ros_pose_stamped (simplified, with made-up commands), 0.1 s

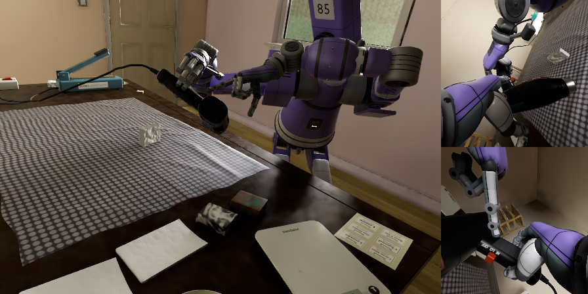R 477 -474 242, 67 -36 -64, 74 31 60, 44, tips 15 17 125, 24 77 126, 6 76 124, -10 43 55. L 434 -318 198, 49 -17 -85, -19 94 -30, 67, tips 19 -7 124, 26 -141 100, 5 -35 72, -9 -33 67. Camera 1246 -301 430, -91 -6 -41, -11 99 9
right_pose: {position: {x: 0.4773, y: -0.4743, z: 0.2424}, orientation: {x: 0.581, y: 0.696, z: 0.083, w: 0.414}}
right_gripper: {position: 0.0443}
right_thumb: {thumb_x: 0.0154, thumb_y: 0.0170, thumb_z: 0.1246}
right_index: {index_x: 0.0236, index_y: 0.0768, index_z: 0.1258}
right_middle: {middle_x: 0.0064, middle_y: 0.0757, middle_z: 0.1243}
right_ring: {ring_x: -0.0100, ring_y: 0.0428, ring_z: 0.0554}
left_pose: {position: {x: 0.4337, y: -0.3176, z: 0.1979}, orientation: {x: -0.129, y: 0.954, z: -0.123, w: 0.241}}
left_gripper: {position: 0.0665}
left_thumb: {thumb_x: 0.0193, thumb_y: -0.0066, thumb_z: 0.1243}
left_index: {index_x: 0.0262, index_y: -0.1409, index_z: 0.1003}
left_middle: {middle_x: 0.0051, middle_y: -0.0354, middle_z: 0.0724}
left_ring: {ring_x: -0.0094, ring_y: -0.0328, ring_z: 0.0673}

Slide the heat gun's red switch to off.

right_pose: {position: {x: 0.4766, y: -0.4734, z: 0.2441}, orientation: {x: 0.583, y: 0.697, z: 0.086, w: 0.409}}
right_gripper: {position: 0.0293}
right_thumb: {thumb_x: 0.0209, thumb_y: 0.0599, thumb_z: 0.1086}
right_index: {index_x: 0.0216, index_y: 0.0585, index_z: 0.1211}
right_middle: {middle_x: 0.0055, middle_y: 0.0606, middle_z: 0.1214}
right_ring: {ring_x: -0.0100, ring_y: 0.0428, ring_z: 0.0553}
left_pose: {position: {x: 0.4330, y: -0.3273, z: 0.1962}, orientation: {x: -0.131, y: 0.957, z: -0.121, w: 0.229}}
left_thumb: {thumb_x: 0.0193, thumb_y: -0.0065, thumb_z: 0.1243}
left_index: {index_x: 0.0264, index_y: -0.1431, index_z: 0.0973}
left_middle: {middle_x: 0.0051, middle_y: -0.0347, middle_z: 0.0728}
left_ring: {ring_x: -0.0097, ring_y: -0.0325, ring_z: 0.0668}
